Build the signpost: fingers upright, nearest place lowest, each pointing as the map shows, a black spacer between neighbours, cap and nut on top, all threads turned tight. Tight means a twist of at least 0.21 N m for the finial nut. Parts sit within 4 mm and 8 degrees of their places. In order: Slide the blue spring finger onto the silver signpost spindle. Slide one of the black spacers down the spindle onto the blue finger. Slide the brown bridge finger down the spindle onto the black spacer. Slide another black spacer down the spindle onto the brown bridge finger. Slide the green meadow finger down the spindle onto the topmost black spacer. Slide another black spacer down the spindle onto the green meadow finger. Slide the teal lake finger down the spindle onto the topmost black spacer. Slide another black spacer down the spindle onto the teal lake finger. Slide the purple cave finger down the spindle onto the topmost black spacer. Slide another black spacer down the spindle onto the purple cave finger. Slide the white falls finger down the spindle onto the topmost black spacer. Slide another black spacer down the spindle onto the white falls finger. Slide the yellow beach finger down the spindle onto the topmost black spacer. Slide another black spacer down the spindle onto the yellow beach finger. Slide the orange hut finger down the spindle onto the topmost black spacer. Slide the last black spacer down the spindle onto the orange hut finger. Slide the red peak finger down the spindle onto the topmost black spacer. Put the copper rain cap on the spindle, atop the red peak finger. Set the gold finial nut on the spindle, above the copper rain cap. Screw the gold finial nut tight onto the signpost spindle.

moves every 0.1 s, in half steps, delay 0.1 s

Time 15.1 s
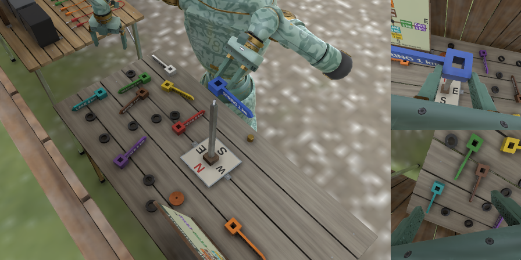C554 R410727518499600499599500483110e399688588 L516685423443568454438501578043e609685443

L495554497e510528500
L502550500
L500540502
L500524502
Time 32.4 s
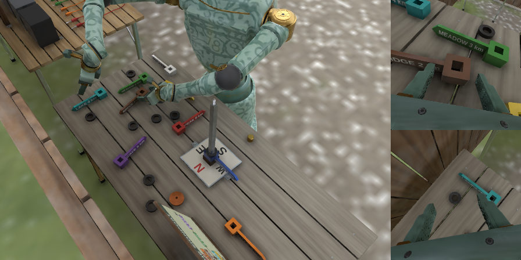C554 R383742478453588510498488599068e405685544 L437787505434556549560501580068e526711457

L500506500500500500460
L500500500500500500460
L502498502500500500460
L502498500500500500490
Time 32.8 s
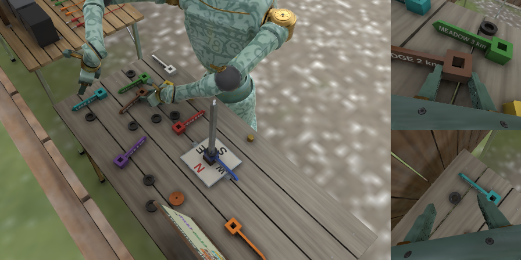C554 R383742478453588510499488599068e405685544 L437789505434556550560501580043e526713457

L500498500500500500490
L500498500500500500490
hold
hold
hold
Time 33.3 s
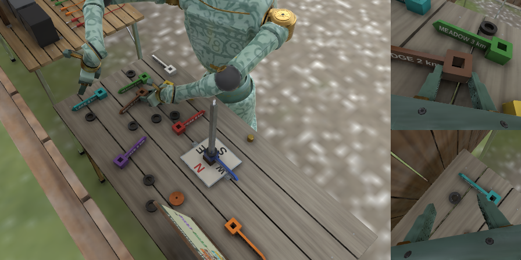C554 R383742478453588510499488599068e405685544 L437788505434556550560500580043e525713457

hold
L500476502
L502446502
L510414498504502501500
R502498502 L520392499511504502500e520414476
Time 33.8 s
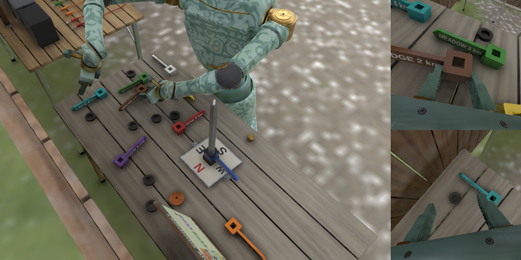C554 R383742478453588510499488599068e405685544 L437781505434556550560500580043e526709456

L532382499519508503500e532410474
L542378497523512506500e542414475
L550376494527514506500
L554380493529514503500
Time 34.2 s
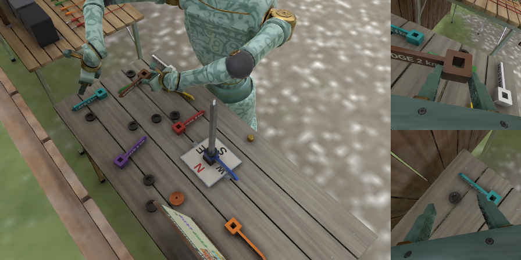C554 R383742478453588510499488599068e405685544 L445755504435546561565492576043e533690450

L555380491529516501500
L559380488529520501500e550426498
L560384484528522499500e547434502
L560384480526522498500e551444502
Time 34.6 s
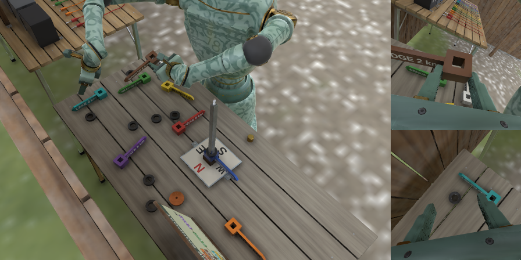C554 R383742478453588510499488599068e405685544 L457729502443531576574478564043e545673448

L559386476524522498500e556466493
L560388472522522496500
L559388466518522497500
L559390462513524496500
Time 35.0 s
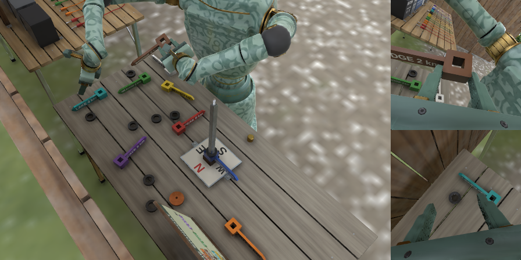C554 R383742478453588510498488599068e405685544 L470705497457519588582467547043e557664447

L557394454510524496500e535478504
L556398448508522499500e532478507
L557404440502518502500e527484504
L556412432498516502500
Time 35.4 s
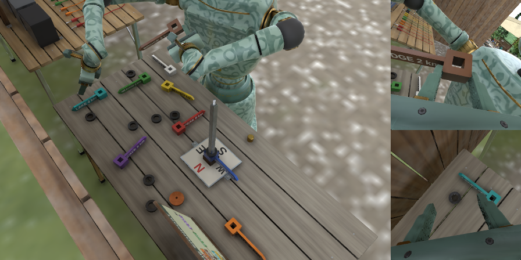C554 R383742478453588510499488599068e405685544 L483682486472514595588463531043e566658448

L554422422492512503500
L550434413489506506500e517504495
L549450405483500509500e515506495
L550466398480494511500e513512490
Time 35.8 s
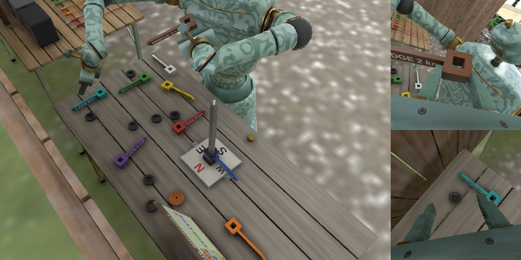C554 R383742478453588510498488599068e405685544 L494666469478520595591468528043e571657448

L547486391476488512500e514516490
L544502387472482513500e512516488
L542518386469478511500e513516490
L542536384469476507500e508518489
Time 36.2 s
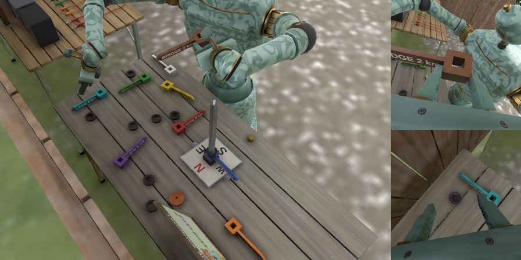C554 R383742478453588510498488599068e405685544 L504664445465536587589483542043e574660446

L538554388468474505500
L534570397468476503500
L527582419476480500500e525536482
L519590444484486499500
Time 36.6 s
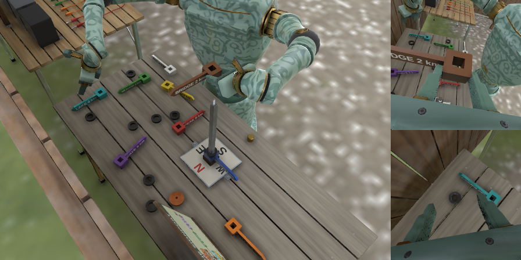C554 R383742478453588510498488599068e405685544 L512677422450552569580498560043e577665443

L510578472490492500500
L505560491
L502548500
L500540500
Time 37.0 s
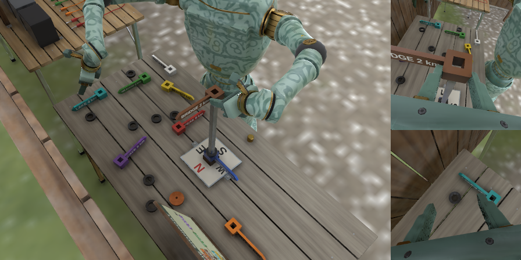C554 R383742478453588510499488599068e405685544 L514693417447556563577501564043e584672440

L500522500
L500506502
hold
hold
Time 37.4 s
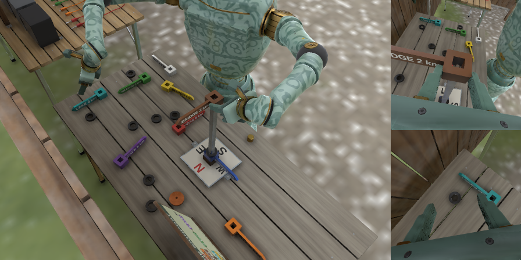C554 R383742478453588510499488599068e405685544 L514697417447556563577501564043e585674440

R498520500499502506500 L502510502
R498544500498504514500 L502524502
R496570501496506523500 L502534500
R492590501493508530500 L502542500
